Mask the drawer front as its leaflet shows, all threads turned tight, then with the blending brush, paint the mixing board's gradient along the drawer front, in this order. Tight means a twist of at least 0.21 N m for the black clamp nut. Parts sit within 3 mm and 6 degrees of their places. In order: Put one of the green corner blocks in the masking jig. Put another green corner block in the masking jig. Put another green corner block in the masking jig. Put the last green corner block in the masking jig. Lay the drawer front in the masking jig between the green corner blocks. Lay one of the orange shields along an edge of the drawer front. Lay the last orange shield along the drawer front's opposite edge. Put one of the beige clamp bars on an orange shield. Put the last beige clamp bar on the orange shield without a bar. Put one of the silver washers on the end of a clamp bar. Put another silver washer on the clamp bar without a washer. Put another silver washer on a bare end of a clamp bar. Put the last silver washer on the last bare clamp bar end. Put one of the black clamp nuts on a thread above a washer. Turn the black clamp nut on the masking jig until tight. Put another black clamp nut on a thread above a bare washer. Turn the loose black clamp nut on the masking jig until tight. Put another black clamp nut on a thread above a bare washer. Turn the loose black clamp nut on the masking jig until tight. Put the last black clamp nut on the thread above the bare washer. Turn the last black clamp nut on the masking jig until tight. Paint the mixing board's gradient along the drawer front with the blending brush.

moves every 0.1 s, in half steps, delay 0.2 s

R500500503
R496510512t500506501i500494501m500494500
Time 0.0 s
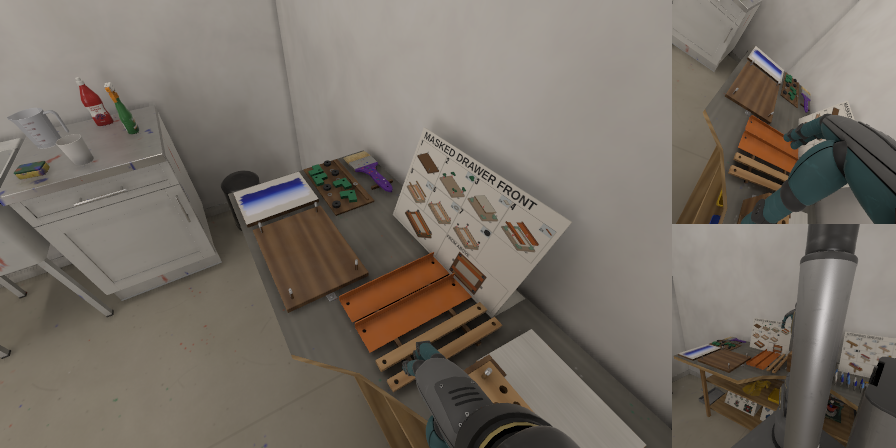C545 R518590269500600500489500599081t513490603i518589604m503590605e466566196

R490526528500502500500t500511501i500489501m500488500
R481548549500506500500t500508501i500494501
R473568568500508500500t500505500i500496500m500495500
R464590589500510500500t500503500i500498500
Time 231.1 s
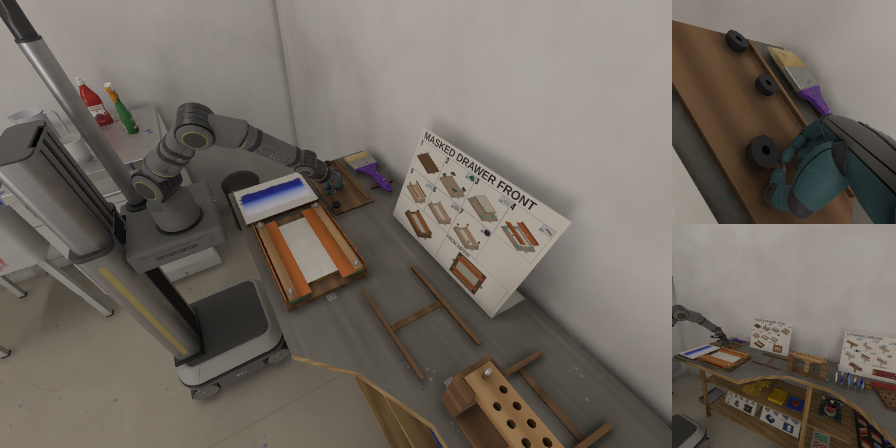C545 R491677465502600501575498566004t514527590i515551591m505537562e412586421

Rm500500497
hold
Rm500500497
Rm500500497
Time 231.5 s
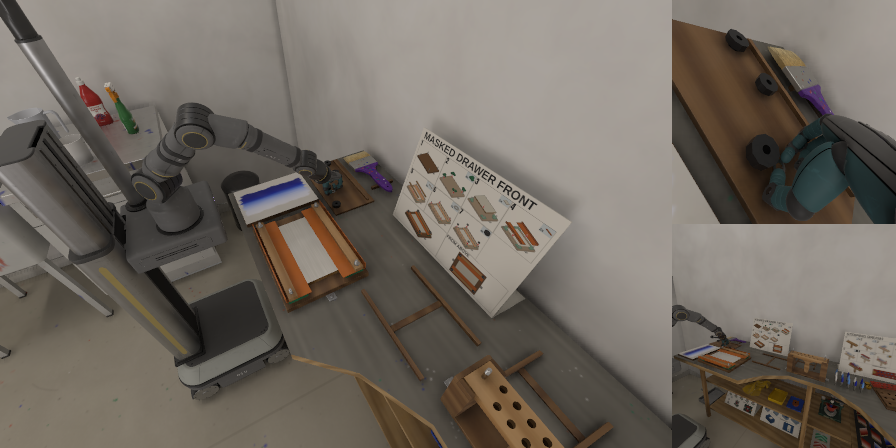C545 R491677465501600501575498566004t515527590i515550591m506537558e412586421

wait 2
R500498500m500501498
hold
R500496500
R501492498
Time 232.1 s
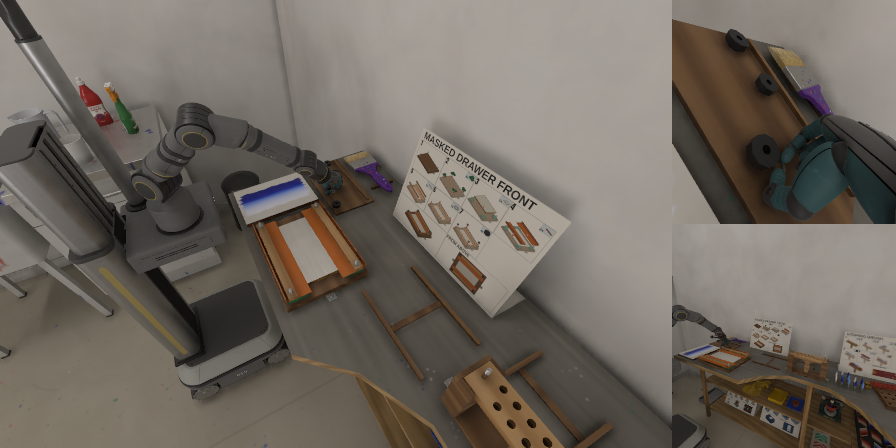C545 R491677465501600501575498566004t515527590i515550591m506537554e412586421

R501482498
R501470498
R500462500
R500458500
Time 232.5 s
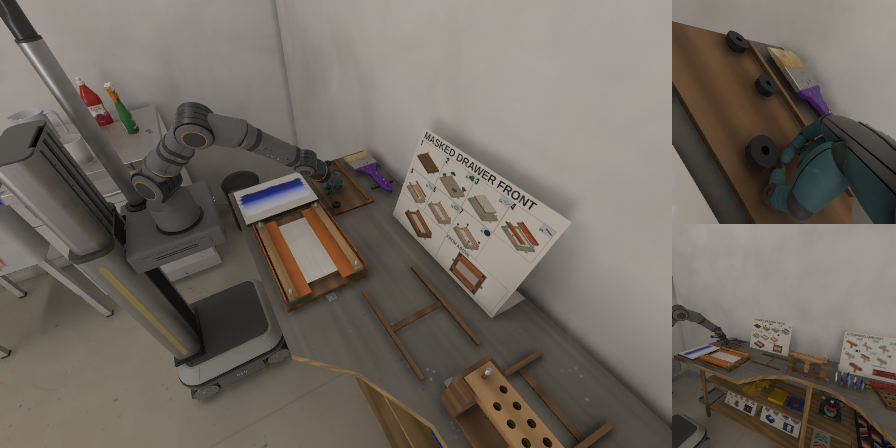C545 R491676464501600501575498566005t515527590i515550591m506538553e412586421

R500454500
R502454501
R500452500
R500450497
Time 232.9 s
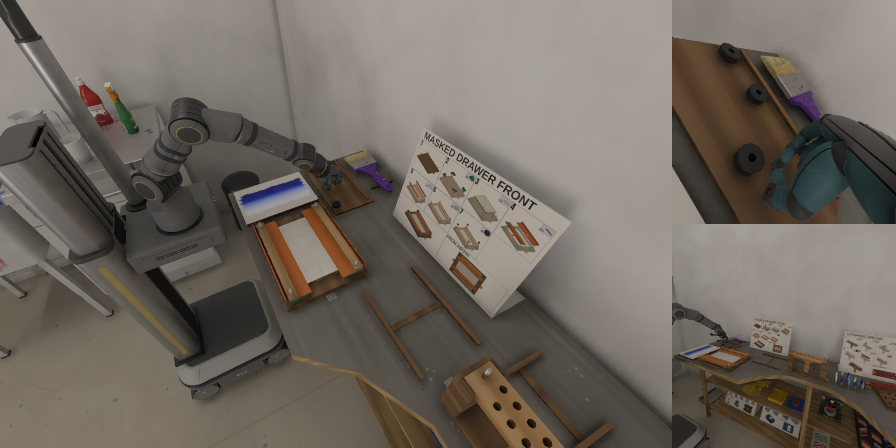C545 R491671464502600501575498566005t515527590i515550591m506538553e410583422

R497444485
R492444465499502502500
R483454432499504502500
R476470400499506502500
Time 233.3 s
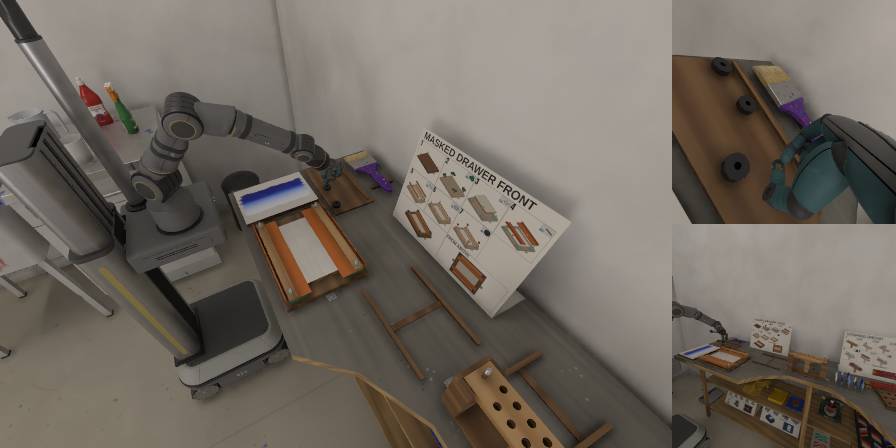C545 R491663464502600501575498566005t515527590i515550591m506538553e406580422

R470484375500508500500
R468492365500508500500
R467496360500510500500
R466500358500510500500
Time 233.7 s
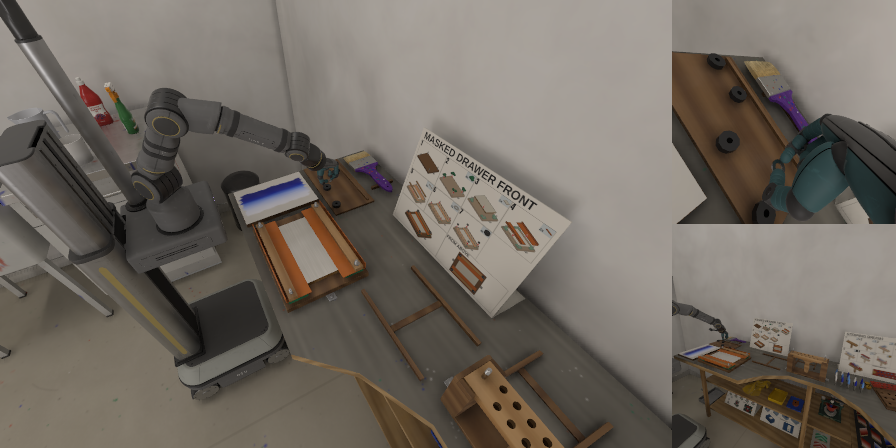C545 R488658452501600501577498564005t515527590i515550591m506538553e400576418

R464500357499510502500
R464500357499510502500
R464500357499508502500
R464500357502510501500
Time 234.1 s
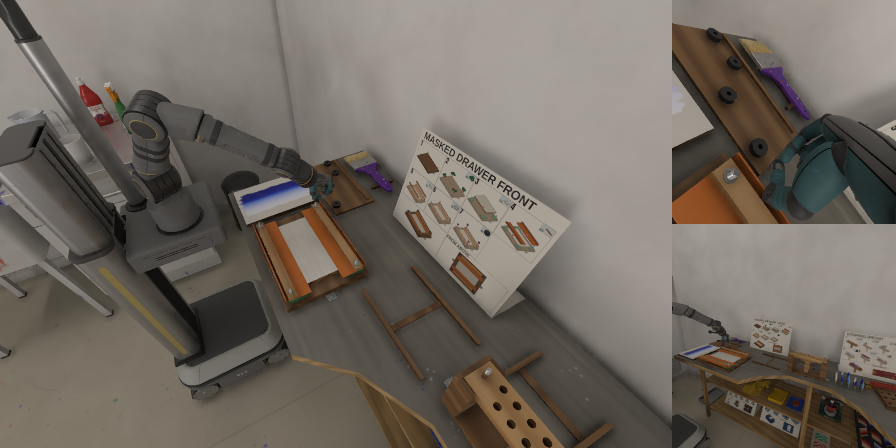C545 R483657431502600501580498560005t515527590i515550591m506538553e394574411

R464500357500510500500
R466498358500510500500
R466498358499510502500
R464500357499510502500
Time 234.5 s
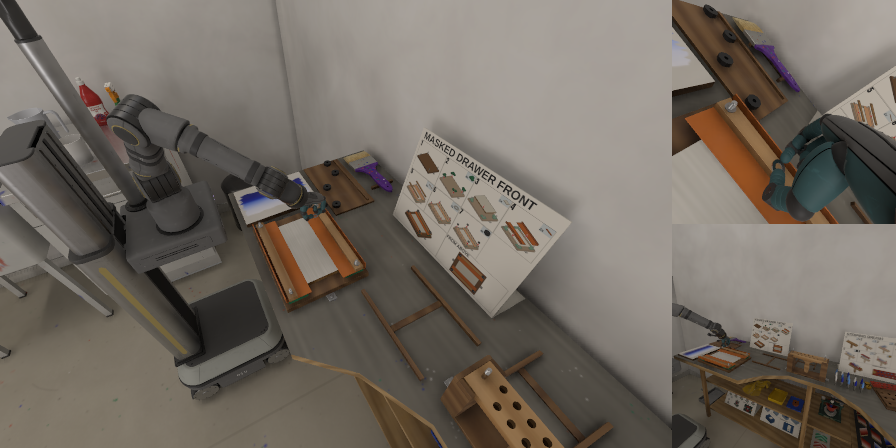C545 R478657409501600501583498556005t515527590i515550591m506538553e389574405

R464500357499510502500
R464500357500510500500
R466500358500508500500
R466500358500510500500
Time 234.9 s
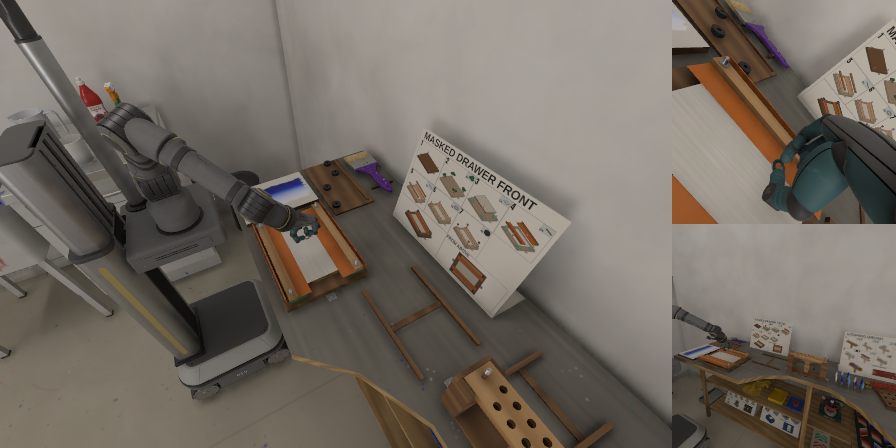C545 R473657388501600501586499551005t515527590i515550591m506538553e387576399

R468502368
R471506384499508502500
R477512411499506502500
R485518439
